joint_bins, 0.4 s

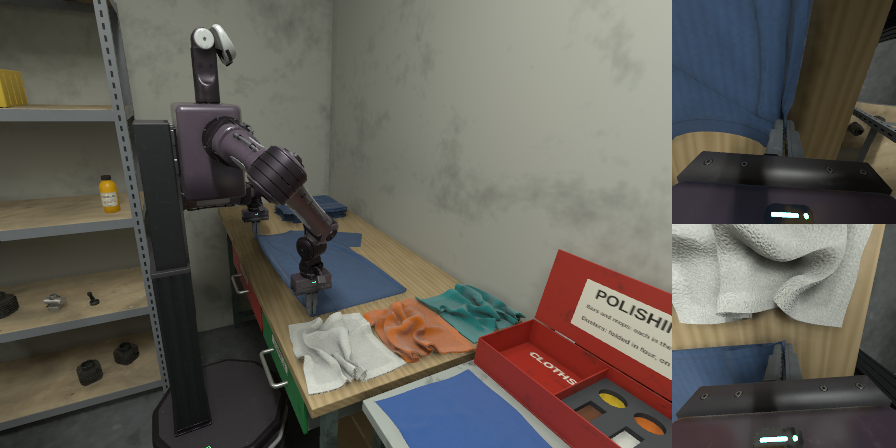R joints 51 87 -98 124 -49 -25 27, 246 -342 842, 0 1 -100, -100 0 0, 3. L joints -36 -9 12 127 23 -90 -129, 249 302 843, 1 0 -100, -100 0 -1, 3. Torso joints 820. Base. Camera -101 -1163 1441, 43 84 -34, 89 -45 3

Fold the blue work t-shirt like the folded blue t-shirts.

127 128 128 129 127 126 130 54 127 129 128 128 128 128 129 55 128 128 128 128
